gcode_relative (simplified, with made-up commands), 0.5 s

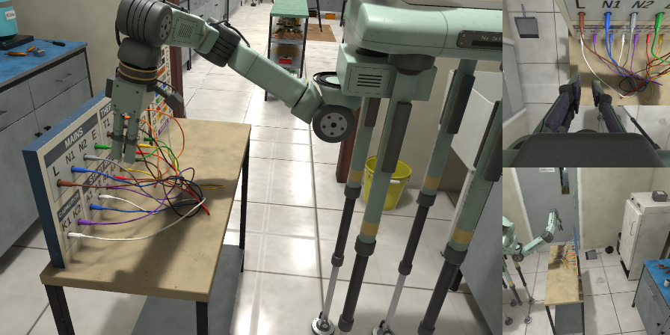R 653 362 1057, 24 0 -97, 0 -100 0, 19. Base. Camera 363 1019 1410, 6 -87 -49, -99 -10 4

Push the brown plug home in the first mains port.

G91 G1 X-19.1 Y-2.1 Z8.9
